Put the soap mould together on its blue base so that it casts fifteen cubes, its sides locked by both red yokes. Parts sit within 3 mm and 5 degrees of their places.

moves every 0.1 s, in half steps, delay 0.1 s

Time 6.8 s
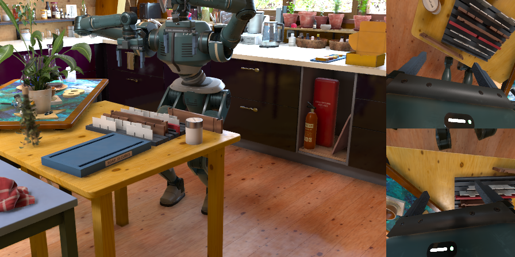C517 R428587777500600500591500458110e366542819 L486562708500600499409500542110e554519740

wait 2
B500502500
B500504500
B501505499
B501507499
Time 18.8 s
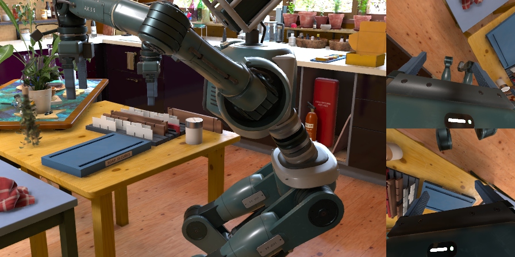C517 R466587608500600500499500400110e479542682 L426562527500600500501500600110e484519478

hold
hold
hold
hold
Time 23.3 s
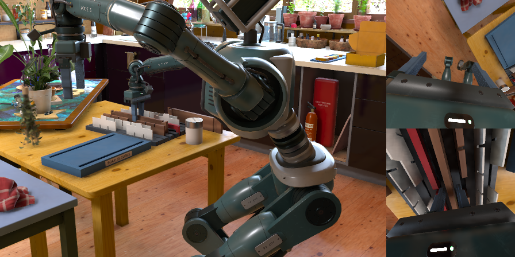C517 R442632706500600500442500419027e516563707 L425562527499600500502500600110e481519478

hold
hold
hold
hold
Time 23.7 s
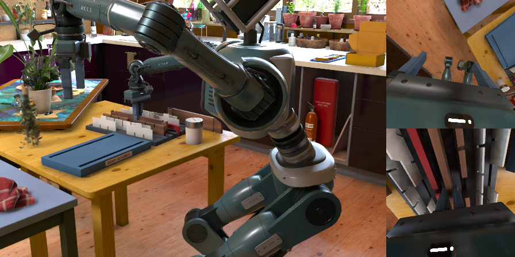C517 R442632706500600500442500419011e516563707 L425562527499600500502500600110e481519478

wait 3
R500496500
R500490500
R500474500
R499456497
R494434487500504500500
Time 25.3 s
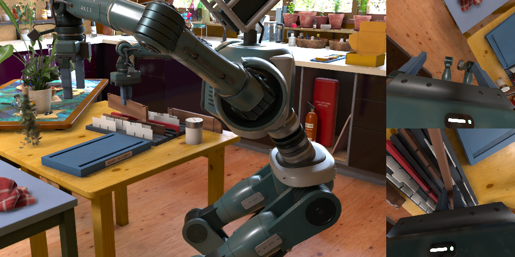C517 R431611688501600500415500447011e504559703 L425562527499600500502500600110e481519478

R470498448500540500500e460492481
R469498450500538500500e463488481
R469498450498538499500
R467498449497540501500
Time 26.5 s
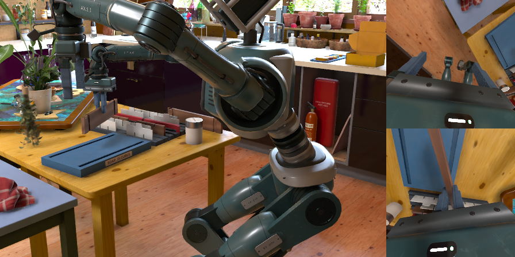C517 R413611657500600499403500525011e482557688 L425562527499600500502500600110e481519478

R466502443499540502500
R463512437500536500500
R463524437500530500500
R471538453500518500500
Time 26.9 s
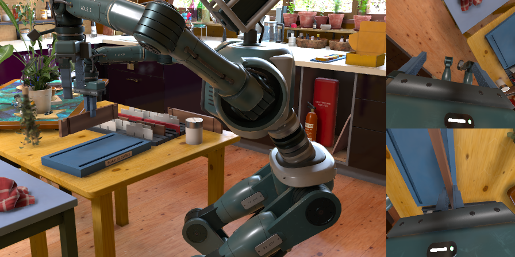C517 R405612645499600499414500551011e474557680 L425562527499600500502500600110e481519478

R483544474
R493534492
R499516497
R500504500500500500500
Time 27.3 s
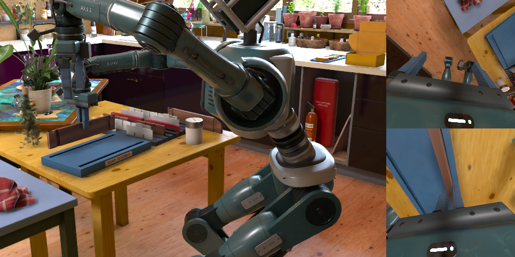C517 R401620638499600499419500558011e469561674 L425562527499600500502500600110e481519478

R500502500
hold
R500500500
hold
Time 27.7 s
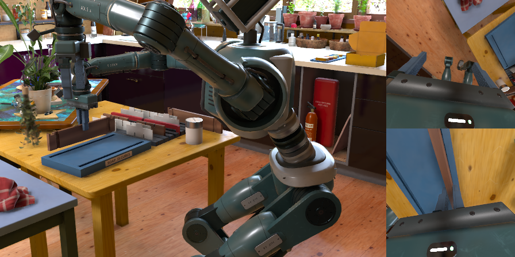C517 R401621638499600499419500558011e469561673 L425562527499600500502500600110e481519478

R502498501500502500500
hold
R500498500
hold
R499506497
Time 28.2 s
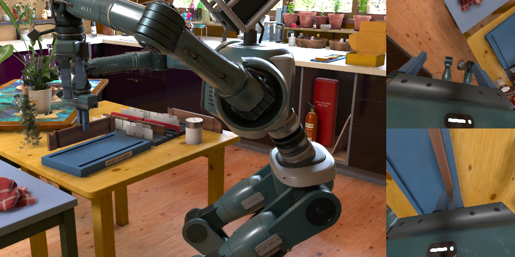C517 R401621638499600499419500559011e469561674 L425562527499600500502500600110e481519478

R500512496
R500514496
R499512497
R500510500
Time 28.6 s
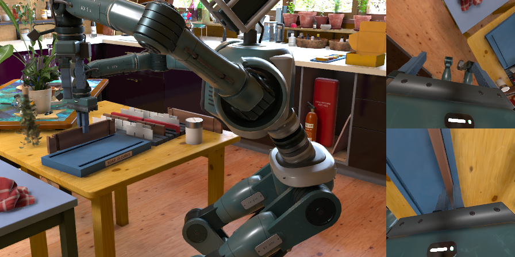C517 R401624638499600499419500559011e469562673 L425562527499600500502500600110e481519478

R500508500
R502506504
R504504505
R502504504
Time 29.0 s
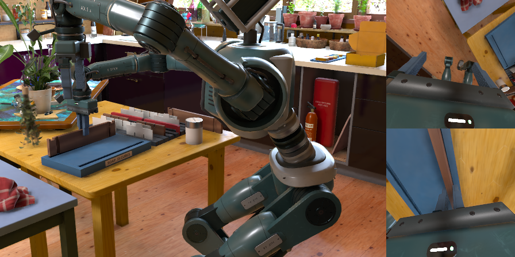C517 R401626638499600499419500559011e469563673 L425562527499600500502500600110e481519478

R502504501501500498500
R500506500
R500506500504500498500
R500506500
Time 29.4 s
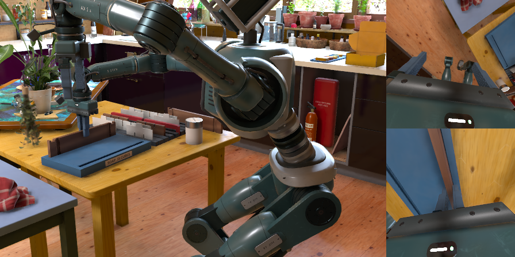C517 R401627638499600499419500559011e469564673 L425562527499600500502500600110e481519478

R498504499
R498502499
hold
hold
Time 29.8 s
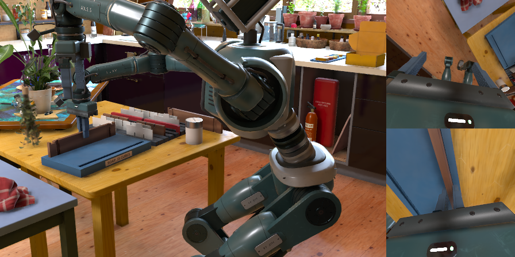C517 R401628638500600501419500559011e468564672 L425562527499600500502500600110e481519478

R500502500500500500515
hold
hold
R501500498
hold
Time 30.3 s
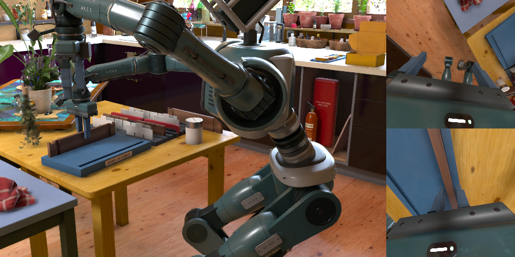C517 R401628638500600501419500559026e468564672 L425562527499600500502500600110e481519478

hold
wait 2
R500496500
R500490500
R503474502
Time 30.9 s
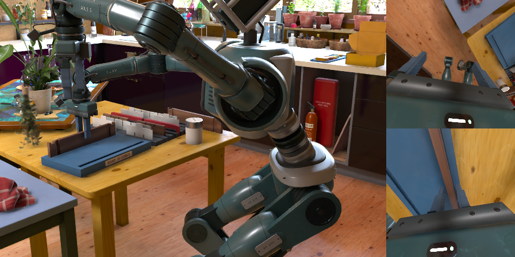C517 R401627638500600501419500559026e468564672 L425562527499600500502500600110e481519478

R509458508
R531452527500496500500e526472538
R556458546500490500500e548474565
R575474562500480500500e567486580
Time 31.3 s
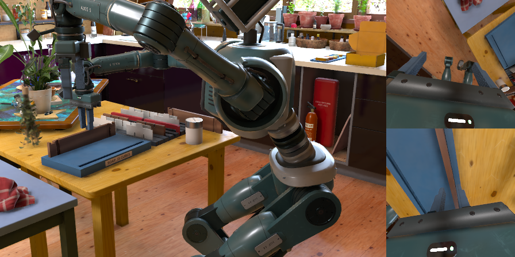C517 R406619641500600501418500557026e470561675 L425562527499600500502500600110e481519478

R581490568500472500500e575492578
R581498568500466500500
R580500565498462499500
R578498561499460497500
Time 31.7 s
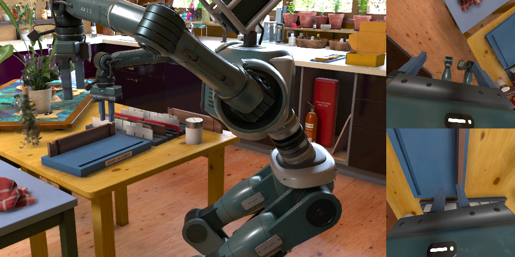C517 R424617656499600500407499536026e489559695 L425562527499600500502500600110e481520479

R576500560501462498500
R574500559501462498500
R573500561500462500500
R573500561500460500500
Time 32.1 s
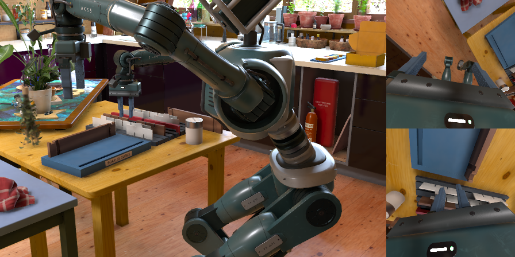C517 R438617668500600501401500512026e502560702 L425562527499600500502500600110e481520479

R574500559500462500500
R576500560501462498500
R576502560501462498500
R573502561499460497500
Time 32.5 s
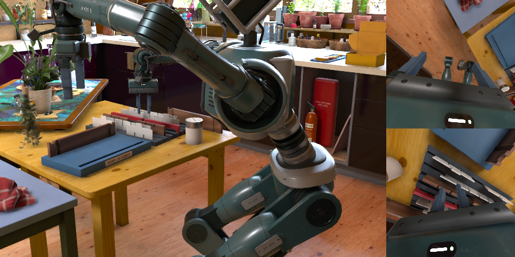C517 R453617680500600501401500484026e521562708 L425562527499600500502500600110e481520479

R573500561498460499500
R574500559500460500500
R574500559500462500500
R575500562501462498500
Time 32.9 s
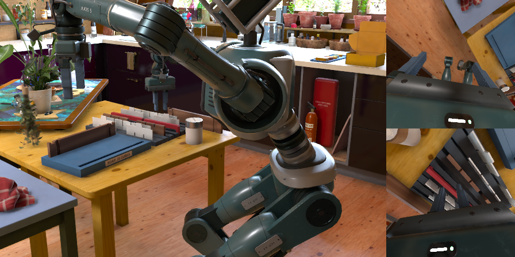C517 R469617693500600500410500457026e540564709 L425562527499600500502500600110e481520479

R575500562501460498500
R580500562500462500500
R584502567500466500500e583508472
R582502566500474500500e573510470
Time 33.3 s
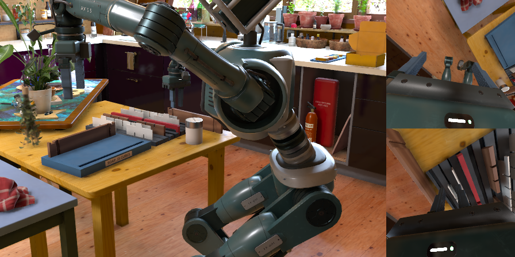C517 R485617706500600500424500435026e558565705 L425562527499600500502500600110e481520479

R575506562501482498500e563510472
R559516550503490499500
R540522535
R519518515
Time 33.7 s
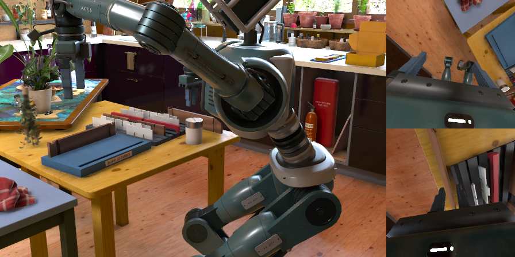C517 R499619717500600500432501427026e571567700 L425562527499600500502500600110e481519478

R506512506500500500500
R500506500
hold
hold
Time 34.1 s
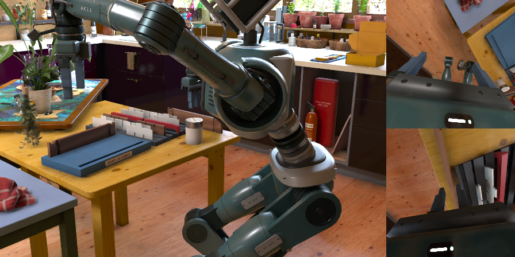C517 R500621719500600500432501427026e573567699 L425562527499600500502500600110e481519478

hold
R500506500
R500514500
R500528500
R500540500
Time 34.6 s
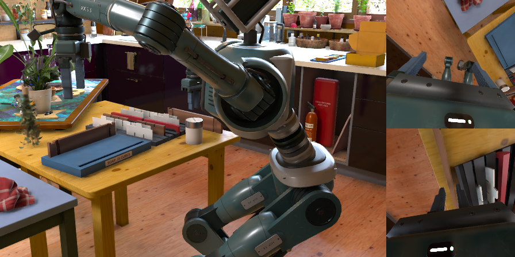C517 R500623719500600501432501427026e573567699 L425562527499600500502500600110e481519478

R498542499e497506501
R498538499e497510501
R500528500
R500518500
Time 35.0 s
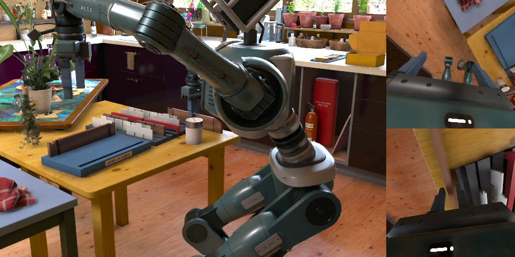C517 R500631719500600500432501427026e572568699 L425562527499600500502500600110e481519478

R500508500
hold
hold
R500500500500500500474
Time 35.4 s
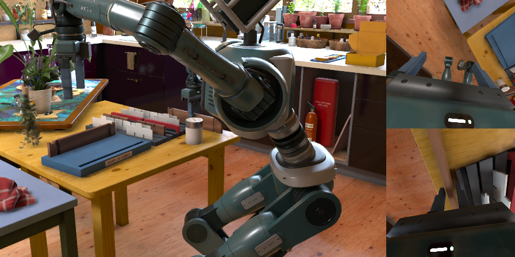C517 R500633719500600500432501427026e572568699 L425562527499600500502500600110e481519478

hold
hold
hold
hold
